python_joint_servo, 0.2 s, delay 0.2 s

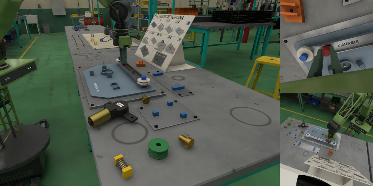R joints 6 38 100 0 42 -32, 863 -90 43, 1 0 -100, 43 -90 0, 20. Torso joints 561. Base. Camera 1014 -997 301, -7 90 -42, 100 7 -1
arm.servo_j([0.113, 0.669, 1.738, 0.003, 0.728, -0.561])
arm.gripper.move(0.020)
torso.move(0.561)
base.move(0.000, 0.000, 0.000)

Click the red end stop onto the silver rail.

arm.servo_j([0.112, 0.675, 1.743, 0.005, 0.721, -0.563])
arm.gripper.move(0.000)
torso.move(0.560)
